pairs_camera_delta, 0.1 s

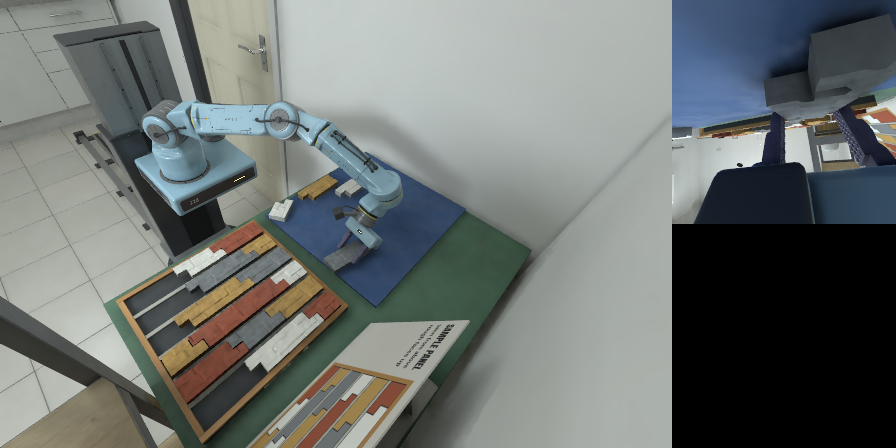R 20 61 843, -56 78 28, 61 62 -50, 49. Camera 700, 7 -67 -74

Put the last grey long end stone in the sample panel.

position x=-1 y=-15 z=-24 rotation rx=+0.0 ry=-0.1 rz=-0.2 grip=-10
